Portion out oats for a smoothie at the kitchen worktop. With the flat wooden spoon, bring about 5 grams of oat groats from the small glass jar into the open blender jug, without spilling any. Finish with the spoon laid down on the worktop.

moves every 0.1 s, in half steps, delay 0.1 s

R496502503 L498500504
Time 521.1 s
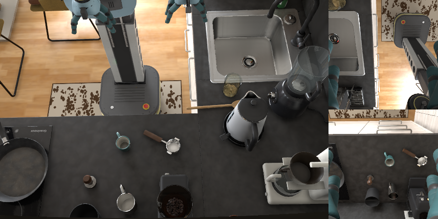C564 R423705428500600500600500500112t519434631i519566631m481566631r481434631e372687473 L502713444500600500400500500112t519566631i519434631m481434631r481566631e516689513

L500502504
L509502505498494500500
L529504510496488501500
R497504506 L556506517492478503500e515516526
L584510525489468507500e523526539
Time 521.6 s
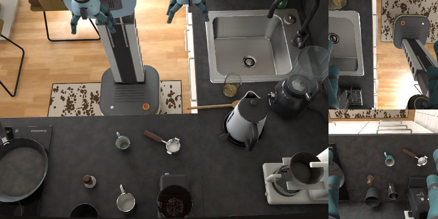C564 R423705428500600500600500500112t519434631i519566631m481566631r481434631e373688473 L504714444499600499400499497112t519566631i519434631m481434631r481566631e517690513

L607520533487458508500e530538550
L624534540486452512500e537552555
L636554543486448514500e541568556
L640576544490444519500e546582552
L634600541493444521500e547594544
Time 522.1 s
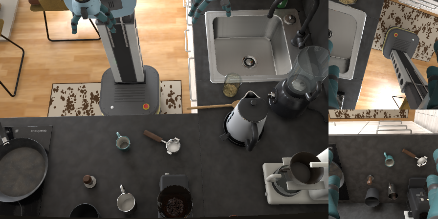C564 R423705428500600500600500500112t519434631i519566631m481566631r481434631e372687473 L526719450493599489406489469112t519566631i519434631m481434631r481566631e524699523

L621624531497448522500e547604530
L601644515501454522500e545612514
L575656495505462521500e541614493
L548658474508470517500e538612472
L522654452511478511500e532602454
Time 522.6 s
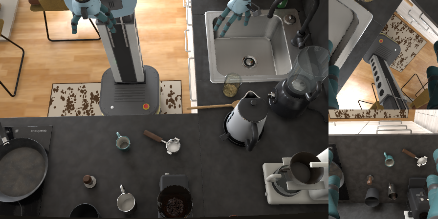C564 R423705428500600500600500500112t519434631i519566631m481566631r481434631e372687473 L548744454481597484424475441112t519566631i519434631m481434631r481566631e533719529

L500640436514484504500e526588439
L483620423515490496500e522572424
L476598416514496488500e514552417
L472574418512500481500e508534416
Re506502499 L473552422509502477500
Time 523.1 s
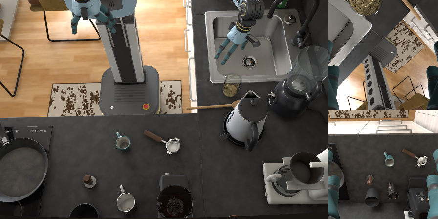C564 R423705428500600500600500500112t519434631i519566631m481566631r481434631e372687473 L548769441480598491430479432112t519566631i519434631m481434631r481566631e538735519

L476532431507502473500
L483516439503502472500
L488506450503500474500
L493500461501500476500e495498457
Re508506499 L497498473500500482500e496486471
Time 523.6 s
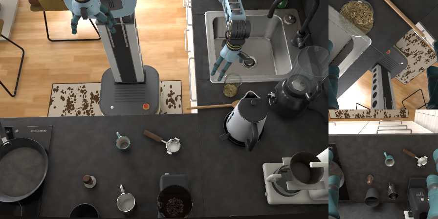C564 R423705428500600500600500500112t519434631i519566631m481566631r481434631e372687473 L545774428497600496427495432112t519566631i519434631m481434631r481566631e537737506

L498496484500500486500
hold
hold
hold
hold
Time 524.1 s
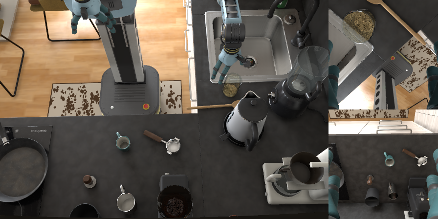C564 R423705428500600500600500500112t519434631i519566631m481566631r481434631e372687473 L545773425504600496427500432112t519566631i519434631m481434631r481566631e537736502

hold
hold
R500514504502504496500t500505500i500495500m500495500r500505500 L503514504t500495500i500505500m500505500r500495500
R504528502507510491500e482508482 L513530508
R514552502514520482500t500505500e462514467 L529560514t500495500i500505500m500505500r500495500
R522576499522528472500t500504501i500494502m500494502r500506502e444524451 L544582520t500496501i500506502m500506502r500494502
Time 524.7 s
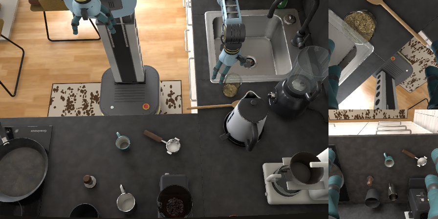C564 R423706428501600501600499498108t519438631i519562631m481562631r481438631e371687472 L546775425504600496427500432109t519562631i519437631m481437631r481563631e537736502

R532600498529538465500t500512502i500481503m500481503r500519503e427538439 L554600523t500488502i500519503m500519503r500481503
R540618499535546458500t500503501i500495501m500495501r500505501e415558425 L555606525498500500500t500500499i500500499m500500499r500500499
R546628500540550455500t500508501i500488501m500488501r500512501e408584416 L548590522t500503499i500496498m500496498r500504498
R548632500540552451500t500493498i500510497m500510497r500490497e407600418 L536568519
R548634500540554451500e412604431 L521540513
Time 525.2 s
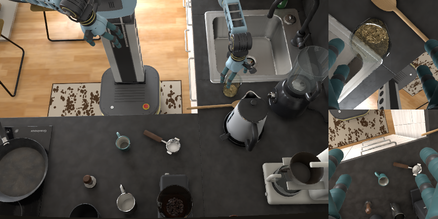C564 R431725427524596516594481472088t519446633i519551634m481551634r481449634e356695460 L555792429504600496427500432097t519558631i519445632m481445632r481555632e538739506

R546636500540554451500e418604445 L509520507
R548636500542554451500i500505499m500505499e427616455
R548638500542554451500
R550638500543554449500
R550638500540554451500
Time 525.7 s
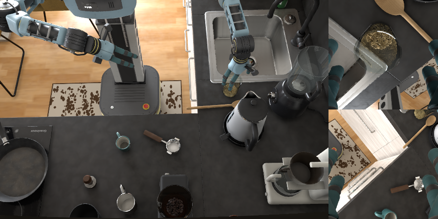C564 R442750427560576525569467435104t519440631i519560631m481560631r481440631e341716449 L558797430504600495427500432104t519560631i519440631m481440631r481560631e538740507

R550638502540554451500e465622488
R550640502540554451500e476630495 Le500500496
R548642502540554451500e490646503
R550642502540554451500e498662516
R550640502540554453500
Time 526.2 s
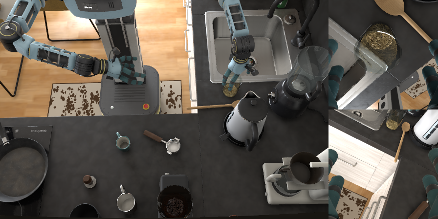C564 R453775426588546515530472409104t519440631i519560631m481560631r481440631e334741446 L558797430504600495427500432104t519560631i519440631m481440631r481560631e538740507

R548638502538552454500
R544624501535548460500
R536606500529542465500
R524580501521532474500
R514556502514522484500
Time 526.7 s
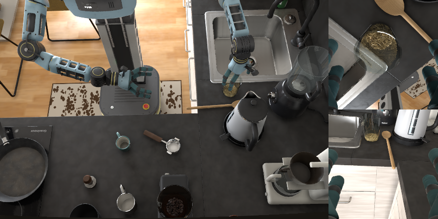C564 R463799425598517493494493400104t519440631i519560631m481560631r481440631e338776456 L558797430504600495427500432104t519560631i519440631m481440631r481560631e538740507

hold
R502516502
R500508502
hold
hold
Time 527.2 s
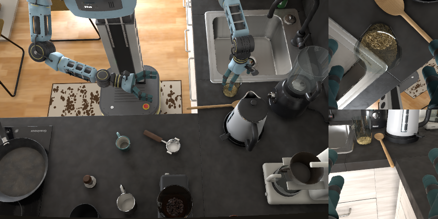C564 R465805425598511485485500401104t519440631i519560631m481560631r481440631e342787465 L558797430504600495427500432104t519560631i519440631m481440631r481560631e538740507

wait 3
R496502503 L496500503
hold
L495500505
hold
hold
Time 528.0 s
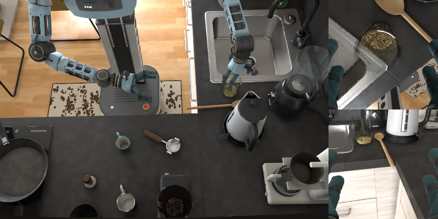C564 R465806425598511484484500401104t519440631i519560631m481560631r481440631e342787465 L558797430504600495427500432104t519560631i519440631m481440631r481560631e538740507

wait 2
L497502506
L495506511
L494514517
L493522521t500495500i500505500m500505500r500495500
L493534521
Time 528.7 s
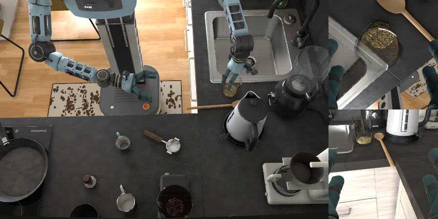C564 R465806425598511484484500401104t519440631i519560631m481560631r481440631e341787465 L558798431504600495427500432104t519560631i519440631m481440631r481560631e538740509

L494546517t500499500i500502500m500502500r500498500
L497552512t500494501i500511502m500511502r500489502
L497552508t500496500i500505500m500505500r500495500
L497546506
L498536504t500497499i500502499m500502499r500498499
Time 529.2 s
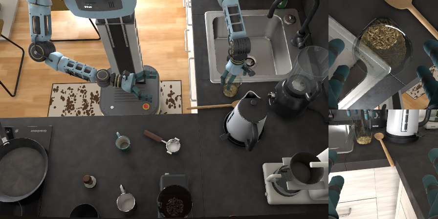C564 R465806425598511484484500401104t519440631i519560631m481560631r481440631e342787465 L557806434504600495427500432088t519553632i519449632m481449632r481551632e538741511

L498522504500500500500t500496500i500504500m500504500r500497500
L498512502t500496500r500496500
Lt500495500i500505500m500505500r500495500
Lt500496500i500504500m500504500
Lt500496500i500504500m500504500r500496500
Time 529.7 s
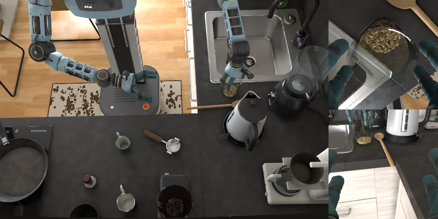C564 R465806425598511484484500401104t519440631i519560631m481560631r481440631e341787465 L557811434504600496427500432078t519548631i519453631m481453631r481547631e538741510

Lt500495500i500504500m500504500r500495500
Lt500495500i500504500m500504500r500495500
Lt500495500i500504500m500504500r500495500
Lt500501500i500499500m500504500r500495500
Lm500504500r500495500
Lm500499500r500495500
Lt500494500i500509500m500508500r500492500
Lt500484499i500523498m500522497r500479497
Lt500476496i500535493m500534492r500467491
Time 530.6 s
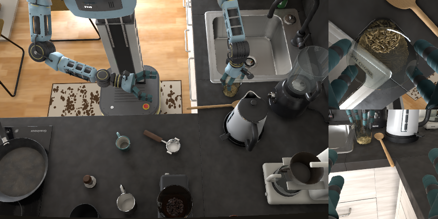C564 R465806425598511484484500401104t519440631i519560631m481560631r481440631e341787465 L557811434504600496427500432069t519542631i519457631m481460631r481538631e538741510

Lt500477496i500535492m500535491r500465490
Li500535492
hold
R500500502 L498492502
L496482501
R500500502500500498500 L494464497
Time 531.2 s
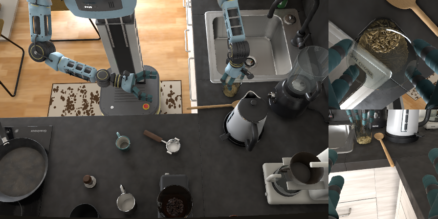C564 R465806425598511484484500401104t519440631i519560631m481560631r481440631e341787465 L557811434504600496427500432065t519540631i519459631m481461631r481536631e538741510

R500500502 L489448493500498500500
L472434484500496500500
R498500502 L450432482500492500500
L420438480500488500500
L396450479500482500500
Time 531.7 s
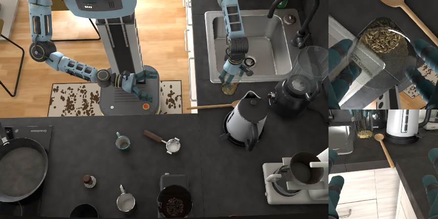C564 R465805425598510484484500401104t519440631i519560631m481560631r481440631e342788465 L553801431504600496428500430065t519540631i519459631m481461631r481536631e538741510

L373462482500478500500
L359472482500474502500
L349476483500472502500
L345480483500470502500
L343482484500472502500
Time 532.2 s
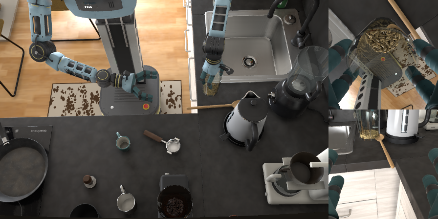C564 R465805425598510484484500401104t519440631i519560631m481560631r481440631e342788465 L528794427505600496440500420065t519540631i519459631m481461631r481536631e538739506

L343486484502474502500e484474432
L345492485502478502500e480470421
L349496485500484502500e474468416
L360502489500488502500e472474420
L380504491e471478428
